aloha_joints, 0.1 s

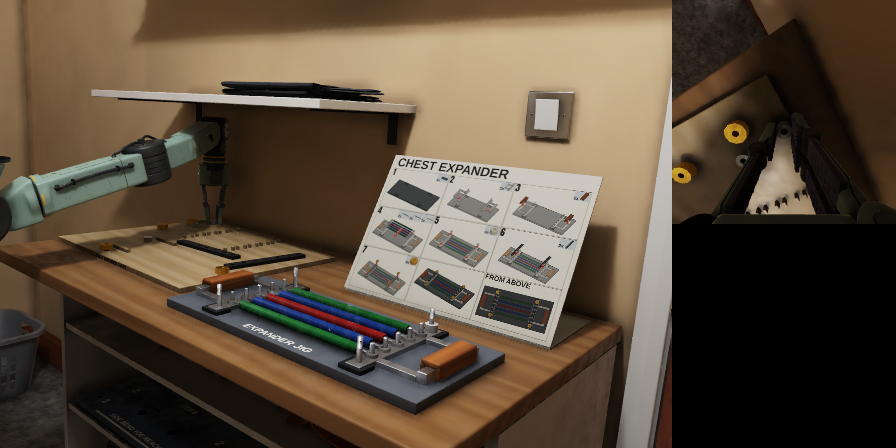R joints 9 104 -91 41 -80 100 -26, 891 145 35, 0 0 -100, 86 -51 0, 18. Torso joints 558. Base. Camera -180 -1231 354, 75 64 -19, 66 -75 5
[0.156, 1.817, -1.588, 0.720, -1.390, 1.743, -0.459, 0.15, 0.558, 0.000, 0.000, 0.000]

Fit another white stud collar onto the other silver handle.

[0.159, 1.817, -1.588, 0.725, -1.389, 1.743, -0.457, 0.07, 0.558, 0.000, 0.000, 0.000]
